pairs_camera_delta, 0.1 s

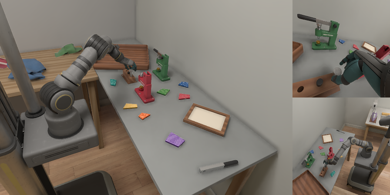R -98 -187 1249, 12 51 85, 94 21 -26, 26, tips 13 13 104, 13 66 106, 5 37 62. Base. Camera 1473, 3 -81 -58

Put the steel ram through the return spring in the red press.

position x=+0 y=+4 z=+3 rotation rx=+0.1 ry=+0.0 rz=+0.0 grip=+1 thumb thumb_x=+0 thumb_y=+0 thumb_z=+0 middle middle_x=+0 middle_y=+0 middle_z=-1 | base forward=+0 left=+0 turn_left=+0.0
